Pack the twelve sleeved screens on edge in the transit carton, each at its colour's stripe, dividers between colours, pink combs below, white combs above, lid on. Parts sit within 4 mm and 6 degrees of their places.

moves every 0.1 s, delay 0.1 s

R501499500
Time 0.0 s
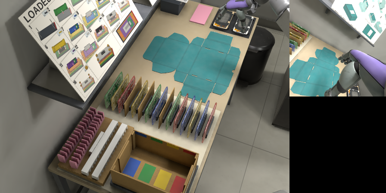C550 R583720527500600500424500565093t515490622i521603619m504605623r487605619l472601598e619678492

Rm500499500
Ri498500500m500485501r500493502l500498501
Ri496500500m500461494r500464501l501481507
Ri495500500m501442477r501442485l504457503
Rm502448466r503438464l509439482
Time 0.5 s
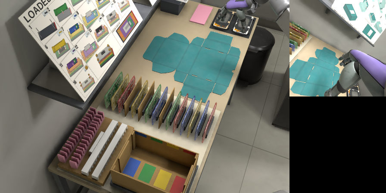C550 R583720528500600500424500565086t515490622i519603619m504579622r487585623l472591603e619678492

Rm502469470r504460461l509450468
Ri499500500m501488483r503483471l507473470
Rm501496493l503492483
Rm500499497l502499495
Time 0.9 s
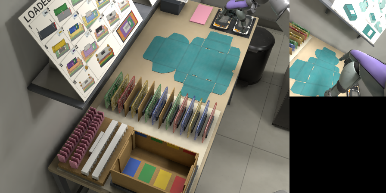C550 R583720528500600500424500565065t515490622i516603619m506537589r491532582l481533575e619678492

R501497499r500499497l501499498
R501491499l501500498e500492500
R500482499e500483500
R500474500e499475501
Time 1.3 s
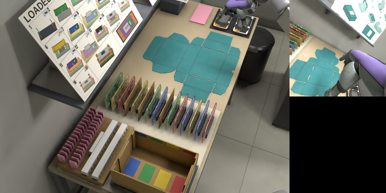C550 R583718527500600500424500565065t515490622i516603619m506536587r491531578l481532571e619677492

R501471500e500472500
R501473500e500474500
R501477499e500478500
R501478499e500478500
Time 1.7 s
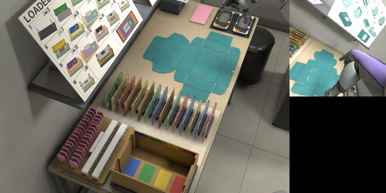C550 R583708527500600500424500565065t515490622i516603619m506536587r491531578l481532570e619666492

R501475500e500476500
R501477500e501477500
R501483500e500483500
hold
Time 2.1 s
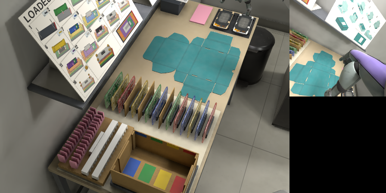C550 R583699527500600500424500565065t515490622i516603619m506536587r491531578l481532570e619657492

hold
hold
hold
hold
B501501500
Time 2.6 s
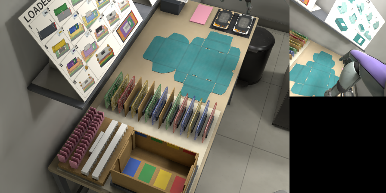C550 R583698528500600500424500565065t515490622i516603619m506536587r491531578l481532570e619656492

B506508500
B514521500
B522534500
B528542500
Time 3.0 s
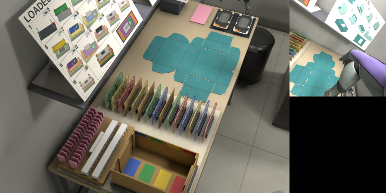C550 R580698527500600500424500565065t515490622i516603619m506536587r491531578l481532570e615656491

B532546500
B531545500
B526539500
B519528500
